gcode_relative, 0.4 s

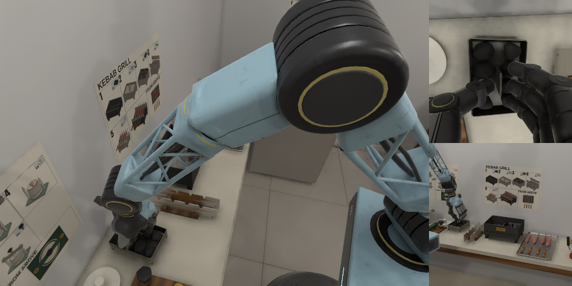R 718 231 933, 19 -14 -97, 10 -98 16, 18, tips 0 -22 176, 30 20 178, 0 20 178, -30 20 178. Base. Camera 350 505 1658, 31 -68 -66, -89 -45 4

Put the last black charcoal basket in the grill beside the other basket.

G91 G1 X-0.2 Y0.2 Z-10.5 A0.0 B0.0 C0.0 S18.6
